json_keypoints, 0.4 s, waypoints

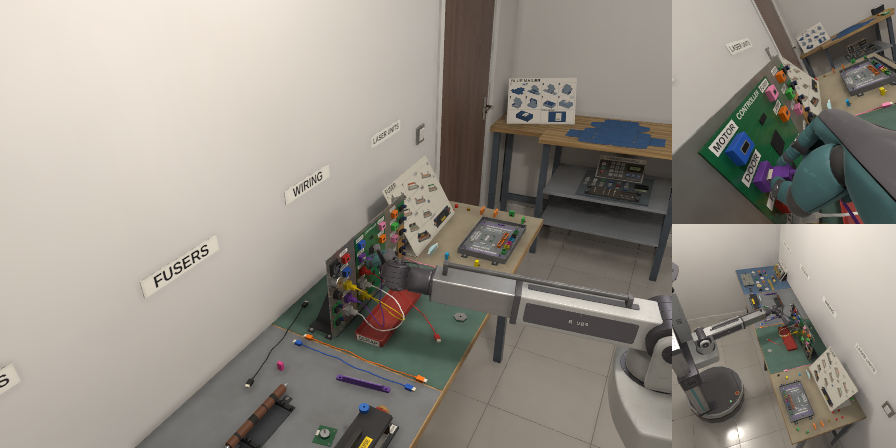R 859 -167 1068, 86 -31 -40, -35 -94 -3, 0, tips 12 38 121, 16 62 122, 7 33 70, -8 29 64, -17 31 57. Base. Camera 411 1176 1964, 34 -81 -47, -94 -35 -6
{"arm": {"points": [755.5, -130.3, 1116.9, 862.3, -158.1, 1068.7, 855.3, -176.8, 1068.1], "thumb": [12.5, 37.7, 121.2], "index": [16.1, 62.5, 122.3], "middle": [7.1, 32.8, 70.2], "ring": [-8.1, 29.2, 64.3], "little": [-16.9, 30.9, 56.6]}, "base": [0.0, 0.0, 0.000]}

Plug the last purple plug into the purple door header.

{"arm": {"points": [760.4, -130.4, 1119.8, 866.7, -158.7, 1071.0, 859.1, -177.1, 1069.2], "thumb": [18.0, 57.0, 113.1], "index": [18.9, 41.1, 115.5], "middle": [7.1, 32.7, 70.8], "ring": [-8.8, 29.9, 63.8], "little": [-15.9, 31.0, 57.1]}}
